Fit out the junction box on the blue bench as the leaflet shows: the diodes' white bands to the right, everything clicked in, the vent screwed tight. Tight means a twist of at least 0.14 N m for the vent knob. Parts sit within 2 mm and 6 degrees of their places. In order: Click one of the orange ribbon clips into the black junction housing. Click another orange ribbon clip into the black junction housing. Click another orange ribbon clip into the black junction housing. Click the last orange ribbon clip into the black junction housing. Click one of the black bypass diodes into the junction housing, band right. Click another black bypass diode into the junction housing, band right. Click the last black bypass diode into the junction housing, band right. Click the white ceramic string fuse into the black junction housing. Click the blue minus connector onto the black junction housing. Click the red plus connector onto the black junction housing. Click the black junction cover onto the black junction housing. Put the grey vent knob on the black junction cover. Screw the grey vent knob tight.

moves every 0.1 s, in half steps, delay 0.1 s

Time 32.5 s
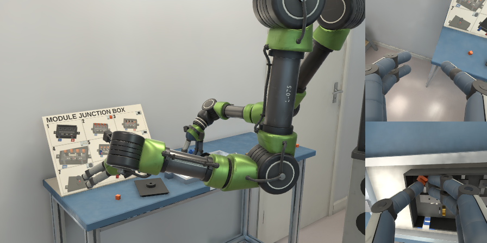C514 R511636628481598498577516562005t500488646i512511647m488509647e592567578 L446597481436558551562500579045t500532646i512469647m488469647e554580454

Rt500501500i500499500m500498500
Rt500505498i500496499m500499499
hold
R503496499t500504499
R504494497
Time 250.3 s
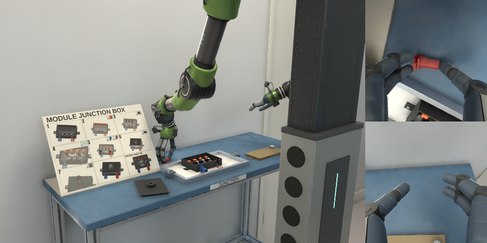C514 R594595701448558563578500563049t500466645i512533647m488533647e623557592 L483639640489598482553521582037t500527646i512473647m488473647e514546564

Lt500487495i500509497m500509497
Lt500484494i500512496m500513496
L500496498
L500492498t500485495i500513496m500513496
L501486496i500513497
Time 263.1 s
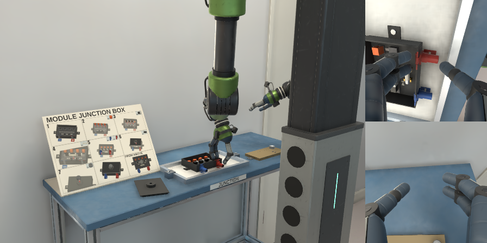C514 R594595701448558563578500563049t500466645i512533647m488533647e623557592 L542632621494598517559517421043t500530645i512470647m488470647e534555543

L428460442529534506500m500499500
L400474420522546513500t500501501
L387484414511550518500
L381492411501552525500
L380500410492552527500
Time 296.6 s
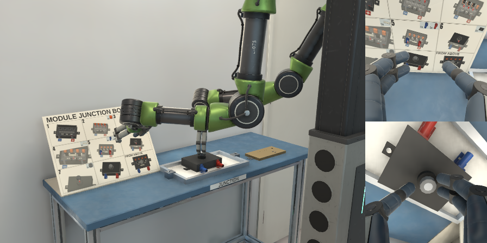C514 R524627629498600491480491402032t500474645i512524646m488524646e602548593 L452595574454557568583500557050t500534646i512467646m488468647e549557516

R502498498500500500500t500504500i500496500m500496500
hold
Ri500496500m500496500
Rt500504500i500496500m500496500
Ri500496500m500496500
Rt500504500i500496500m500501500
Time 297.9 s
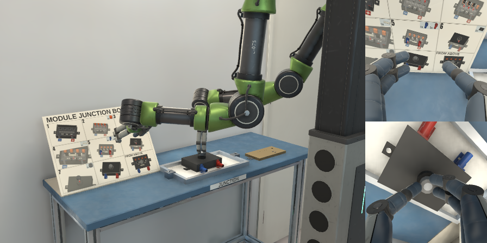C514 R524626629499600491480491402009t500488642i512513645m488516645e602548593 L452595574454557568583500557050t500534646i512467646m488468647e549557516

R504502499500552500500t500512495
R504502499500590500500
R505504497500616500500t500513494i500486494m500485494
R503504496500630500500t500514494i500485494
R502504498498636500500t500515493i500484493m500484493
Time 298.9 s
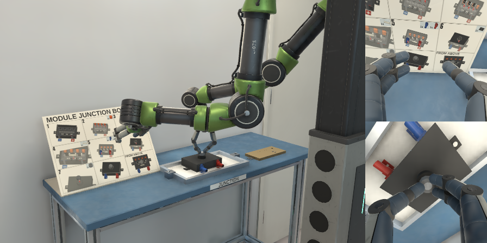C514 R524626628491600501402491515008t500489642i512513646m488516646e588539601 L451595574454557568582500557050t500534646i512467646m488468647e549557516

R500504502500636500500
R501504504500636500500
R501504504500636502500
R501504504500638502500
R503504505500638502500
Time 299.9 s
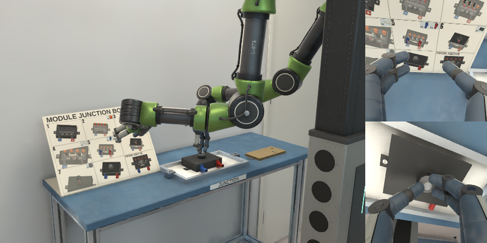C514 R522626628505600507555491583008t500489642i512512646m488515646e603548601 L451595574454557568583500556050t500534646i512467646m488468647e549557516

R507504506500638500500
R507504504502632500500
R507504504502622500500
R508504502502594502500
R506504501502556502500
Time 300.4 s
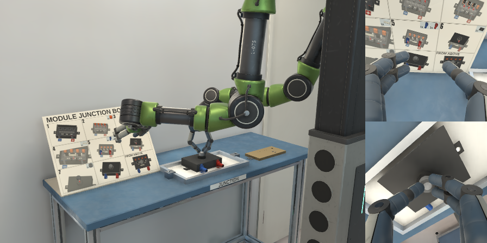C514 R522626629509600500600491502008t500489642i512512646m488515646e612552595 L451595574454557568583500556050t500534646i512467646m488468647e549557517

hold
hold
R504504499500502498500
hold
hold
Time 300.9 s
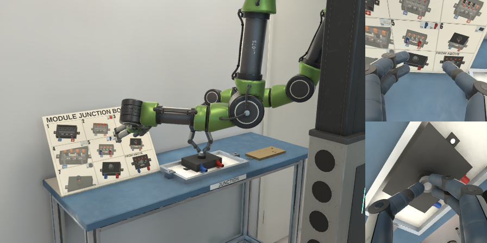C514 R522626629508600499599492485008t500489642i512512646m488515646e613553593 L452595574454557568583500556050t500534646i512467646m488468647e549557517

hold
R506504499t500515493i500486494m500485494
R506502499500494500500t500504498i500496497m500494497
R507504497500460500500t500491502i500508500m500505500
R507504495500422498500t500486503i500512501m500509501
R507504495500394498500t500484504i500513502m500510502
R505504495500382500500t500485504i500507501m500506501
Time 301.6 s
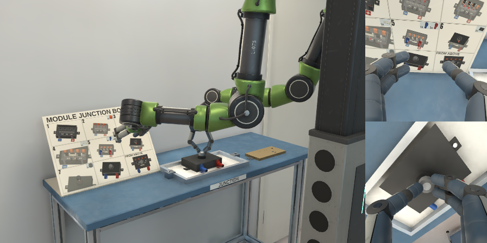C514 R523626629509600501600491504017t500484643i512518646m488519646e613553594 L451595574454557568583500557050t500534646i512467646m488468647e549557517

R503500496498380500500t500491502
R501498496498380502500t500499500
R502498498498380500500t500503499
R504498499498380500500t500504499
R504496499500380500500
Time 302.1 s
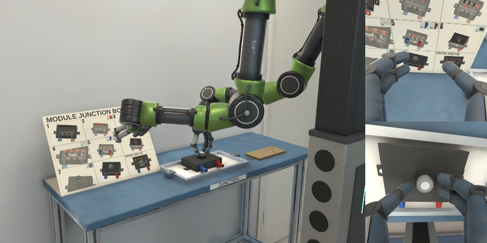C514 R523627628505600508560491579036t500471646i512525647m488525647e606549599 L451595574454557568582500557050t500534646i512467646m488468647e549557516

R504498499500380500500
R504498499500380500500t500501500
R504498499498380500500
R504498499498380498500
R504496499500380498500
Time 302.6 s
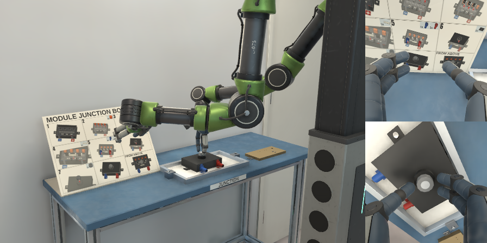C514 R524627628497600509475490596033t500474645i512525647m488525647e595543604 L451595574454557568582500557050t500534646i512467646m488468647e549557516

R504496501500380498500
R504498501500380500500
R504498501500380500500
R504498499500380498500
R504498501502380498500
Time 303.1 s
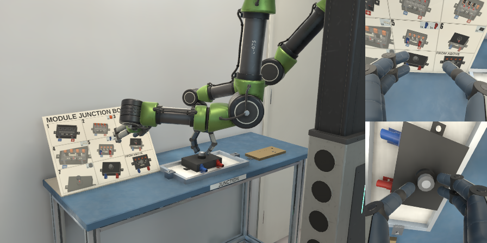C514 R524627629491600503409491541033t500474645i512525647m488525647e587538603 L451595574454557568582500557050t500534646i512467646m488468647e549557516

R502498500502380500500
R504500501502380500500
R502498500500380500500
R502498500502380498500
R502498500502380500500
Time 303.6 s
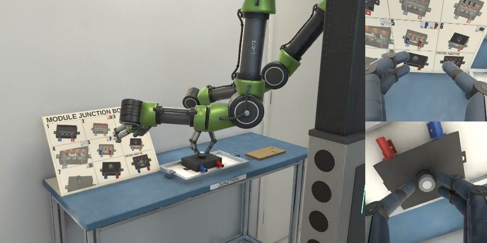C514 R524627629492600495412490454033t500474645i512525647m488525647e591542598 L451595574454557568583500557050t500534646i512467646m488468647e549557516

R502500498502380500500
R502498500502388500500
R504498501502420500500
hold
hold
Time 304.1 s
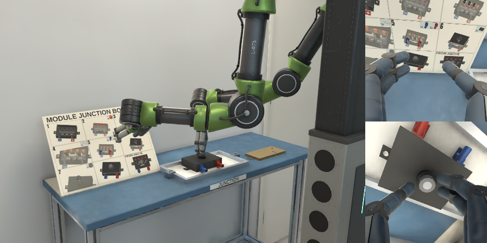C514 R523627629498600491475491404033t500474645i512525647m488525647e601548593 L452595574454557568583500556050t500534646i512467646m488468647e549557516

hold
hold
Rt500505500i500495500m500495500
hold
Rt500505500i500495500m500495500
Rt500505500i500495500m500495500
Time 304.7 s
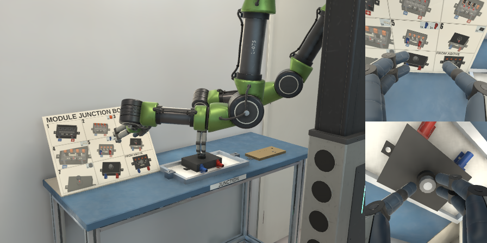C514 R524627629498600491480491402027t500478645i512521647m488521647e602549593 L451595574454557568583500557050t500534646i512467646m488468647e549557517

Rt500505500i500495500m500495500
Rt500505500i500495500m500499500
Rt500500499i500495500
Rt500505498i500497499m500495498
Rt500514494i500490496m500487495
Rt500520492i500486494m500483494
R502500500500518500500t500518493m500485495
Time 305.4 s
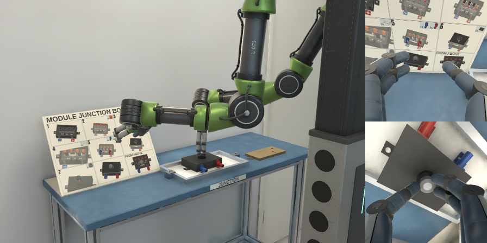C514 R524627629498600491480491402016t500483645i512515647m488517646e602549593 L451595574454557568583500557050t500534646i512467646m488468647e549557516

R502500498500552500500t500512495i500492497m500489496
R503504496500590500500t500506498i500494497m500492497
R503504496500616500500i500493497m500491497
R502504498498630500500t500506498
R500504498498634500500t500507498i500492497m500490497
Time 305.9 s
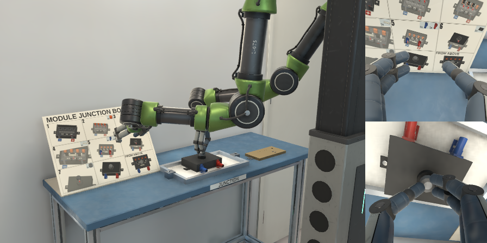C514 R524626629494600493442491419008t500489643i512514646m488516646e596545595 L452595574454557568583500557050t500534646i512467646m488468647e549557517

R500504498498636500500t500508497i500491497m500490496
R500504500500636500500t500509496i500491496m500489496
R500506500500636500500
R500504502500636500500t500511496i500490496m500488496
R502504502500638502500
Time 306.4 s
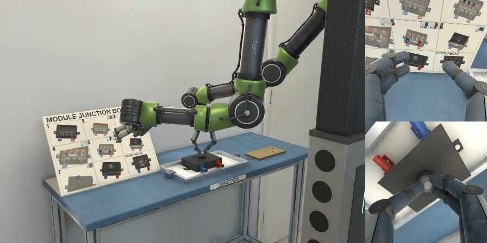C514 R524626628491600501401491505008t500489643i512513646m488515646e587539601 L452595574454557568582500557050t500534646i512467646m488468647e549557516

R502504502498638502500t500513495i500489495m500487495
R502506502498638502500
R501506504498636502500t500515494i500488495m500486494
R501506504500636500500
R503506505500636500500t500516492i500487494m500485493
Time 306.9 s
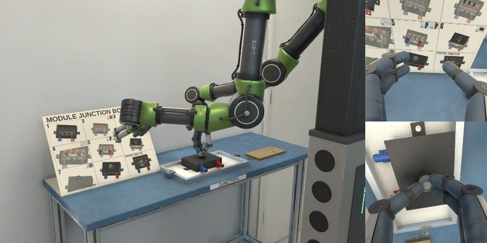C514 R523626628496600508451491587008t500488643i512513646m488514646e591540605 L451595574454557568582500557050t500534646i512467646m488468647e549557516

R503506505500638500500
R503506505500638502500t500518491i500486493m500484492
R505506505502638502500
R505506505502636502500t500519491i500484493m500483492
R505506503500636500500
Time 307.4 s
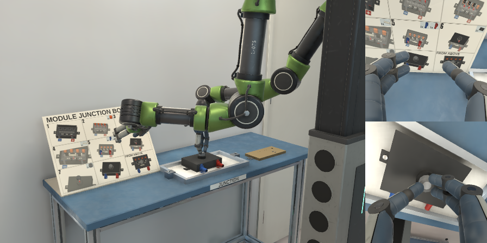C514 R522626628504600507547491588008t500488643i512512646m488514646e603548601 L451595574454557568583500556050t500534646i512467646m488468647e549557516

R505506503500636500500t500520490i500484492m500482492
R505506503500632500500
R507506504502624500500
R506506501502596502500
R506506501502556502500
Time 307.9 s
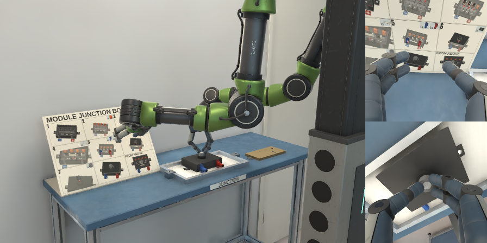C514 R522626629509600500599491510008t500488643i512512646m488514646e612552595 L451595574454557568583500556050t500534646i512467646m488468647e549557517

hold
hold
R504504499500502498500
hold
hold
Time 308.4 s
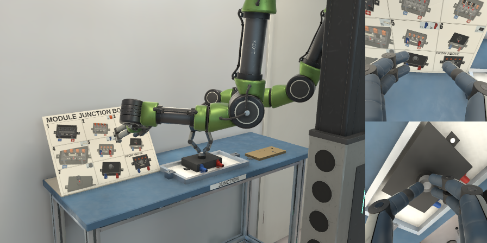C514 R523626629508600499599492485008t500488643i512512646m488514646e613553593 L452595574454557568583500556050t500534646i512467646m488468647e549557517

hold
Rt500517492i500486493m500484493
R506504499500494500500t500505498i500496498m500494497
R506504499500460500500t500491502i500508500m500506500
R507506497500422498500t500486503i500512501m500510500
R505506495500394498500t500484503i500512501m500511501
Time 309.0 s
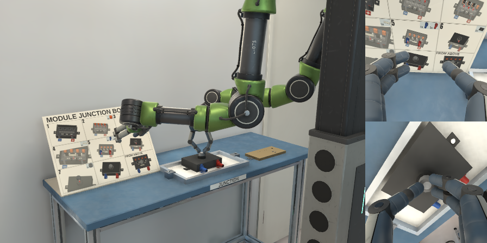C514 R523626629508600499599492491009t500488642i512513645m488515646e613553593 L451595574454557568583500557050t500534646i512467646m488468647e549557516

R505506495500382500500t500485503i500507501m500506501
R503500496498380502500
R502498498498380502500t500500501
R502498498498380502500t500503500
R502498498500380500500
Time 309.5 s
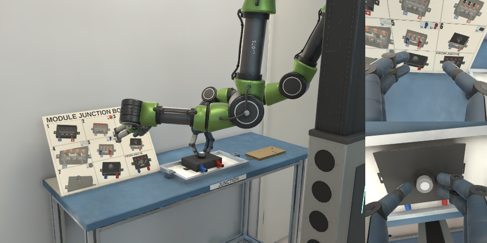C514 R523627628507600506573491567037t500471646i512525647m488524647e608550598 L451595574454557568583500557050t500534646i512467646m488468647e549557516

R504498499500380500500t500502499
R504498499500380500500
R504498499498380500500
R504498499500380498500
R504496499500380498500
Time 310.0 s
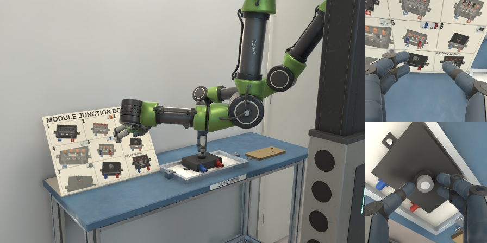C514 R523627628499600509493491599033t500474645i512525647m488525647e597544604 L451595574454557568582500557050t500534646i512467646m488468647e549557516

R504496499500380498500
R504496501500380498500
R504498499500380498500
R504498501500380500500
R504500501500380500500
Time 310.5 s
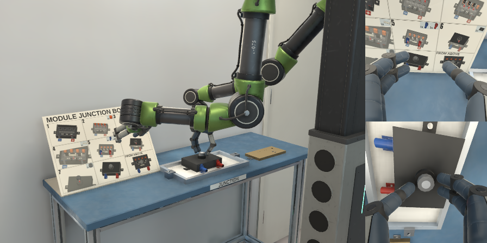C514 R524627629492600505418491556033t500474645i512525647m488525647e588538604 L451595574454557568582500557050t500534646i512467646m488468647e549557516

R504498501500380500500
R502498500500380498500
R502498500502380498500
R502498500502380500500
R504498501502380500500
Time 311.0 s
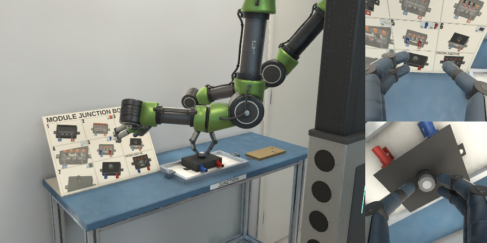C514 R523627629491600497405491471033t500474645i512525647m488525647e589540599 L451595574454557568582500557050t500534646i512467646m488468647e549557516

R504498501502380500500
R502500500502380500500
R502500500502388500500
R502500500502420500500
hold
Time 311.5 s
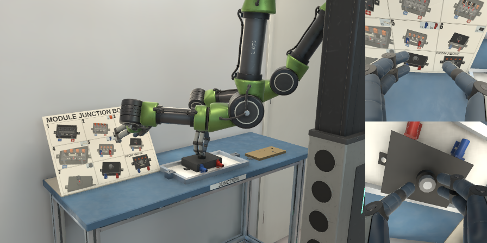C514 R523627629497600491463491408033t500474645i512525647m488525647e599547594 L452595574454557568583500556050t500534646i512467646m488468647e549557516

hold
hold
hold
R504498499
Rt500504500i500496500m500495500
Ri500495500m500494500
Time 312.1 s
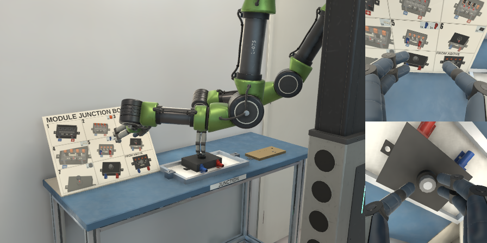C514 R523627629498600492480491402033t500474645i512525647m488525647e601548593 L451595574454557568583500557050t500534646i512467646m488468647e549557516

Rt500504500i500495500m500494500
Rt500504500i500495500m500494500
Rt500504500i500495500m500499500
Rt500504500i500495500
Rt500504500i500495500m500500499
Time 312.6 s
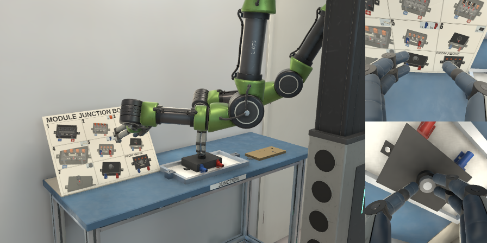C514 R523627629498600492480491402021t500480645i512518647m488519647e601548593 L451595574454557568582500557050t500534646i512467646m488468647e549557516

Rt500504499i500496499m500494498
Rt500513494i500489495m500486495
Rt500522489i500481491m500480492
R502498500500506500500t500524488i500479491m500479492
R502500498500534500500t500517492i500486494m500484494
R504504499500570500500t500509496i500488495m500487495
R504504499500602500500t500510496
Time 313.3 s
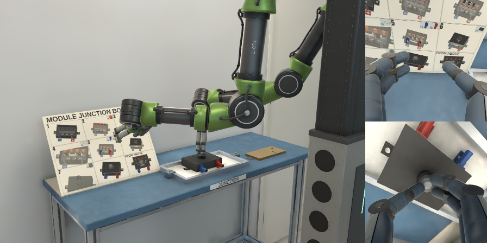C514 R523627629497600492475491404008t500489642i512514646m488515646e601548593 L452595574454557568583500557050t500534646i512467646m488468647e549557516

R504504499500620500500t500511495i500487494m500486494
R504504499498628500500t500512495i500486494m500485494
R504504501498632500500
R504504501498632500500t500514494i500485494m500484494
R504504501500632500500
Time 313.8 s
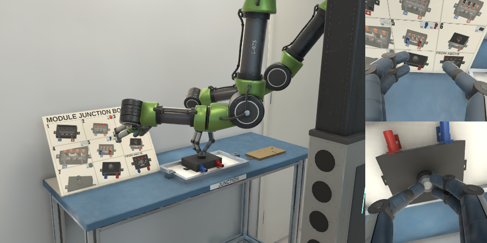C514 R524627628492600496411491455008t500489642i512514646m488515646e591542598 L452595574454557568583500557050t500534646i512467646m488468647e549557517

R504504501500632500500t500515493i500484493m500483493
R504504503500634500500
R504504503498634500500t500517492i500483492m500482492
R504504503498634500500
R504504503500634500500
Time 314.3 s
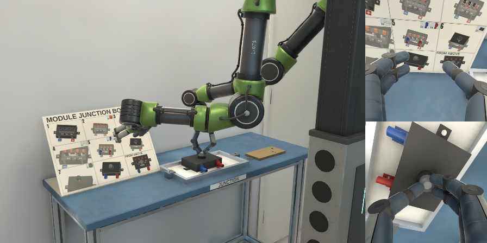C514 R524627628492600505413491548008t500489642i512514646m488515646e587538603 L451595574454557568582500557050t500534646i512467646m488468647e549557516

R504504503500634500500
R505504503500634502500
R505504503500634502500
R505504503500634500500
R505506503500632500500
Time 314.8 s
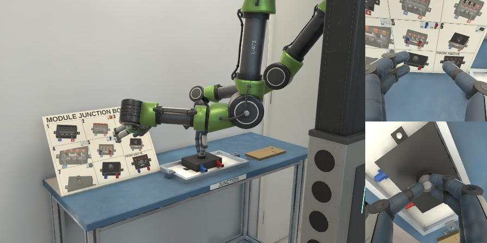C514 R523627628499600509491491599008t500488642i512513646m488514646e596544604 L451595574454557568583500557050t500534646i512467646m488468647e549557516

R507506504500624500500
R508504502500610500500
R508504502500574500500
R508504500500540500500
hold
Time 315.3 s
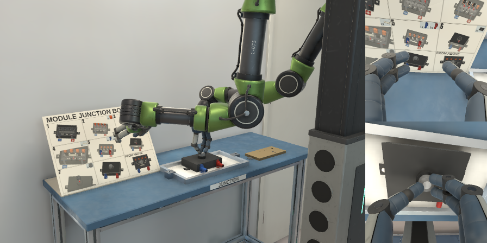C514 R523627628506600506569492572008t500488642i512513646m488514646e606549599 L451595574454557568583500556050t500534646i512467646m488468647e549557517

hold
hold
R508506500500524498500
R508506500500544498500
R508506500500542498500
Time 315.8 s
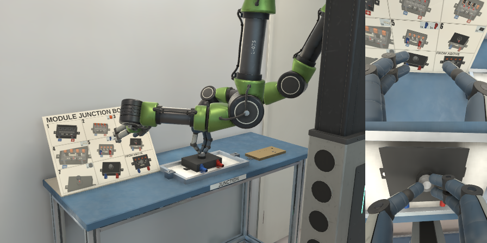C514 R523627628506600505574492567008t500488642i512513646m488514646e608550598 L451595574454557568583500556050t500534646i512467646m488468647e549557517

hold
R508506500500510500500
hold
hold
R508506500500526498500
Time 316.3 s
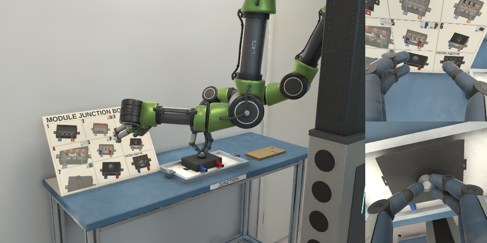C514 R523627628507600504585492552008t500488642i512513646m488514646e609551597 L451595574454557568583500557050t500534646i512467646m488468647e549557516

R506506499500544498500
R506506499500544498500
hold
hold
hold
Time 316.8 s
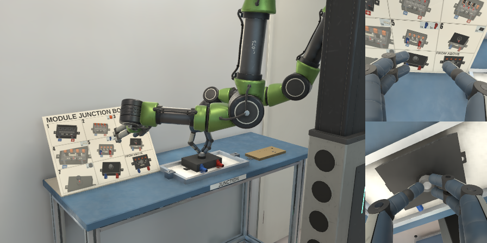C514 R522626628508600503594492534008t500488642i512513646m488515646e611552596 L452595574454557568583500556050t500534646i512467646m488468647e549557516

hold
R509508498500526498500
R509508498500544498500
R509508498500544500500
hold
